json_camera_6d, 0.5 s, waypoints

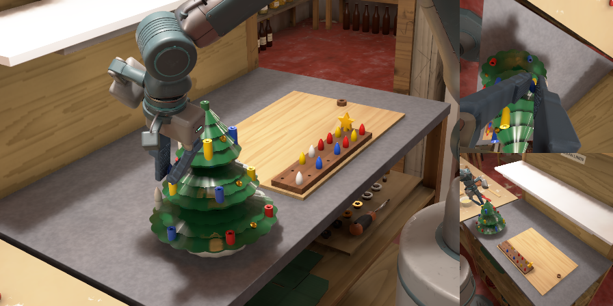R -107 31 1072, -7 73 68, -86 -39 33, 10. Camera 690, -6 -89 -45
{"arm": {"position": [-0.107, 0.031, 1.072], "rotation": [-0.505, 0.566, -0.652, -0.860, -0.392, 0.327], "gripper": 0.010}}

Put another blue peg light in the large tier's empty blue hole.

{"arm": {"position": [-0.108, 0.095, 1.101], "rotation": [-0.508, 0.558, -0.657, -0.858, -0.397, 0.326], "gripper": 0.008}}
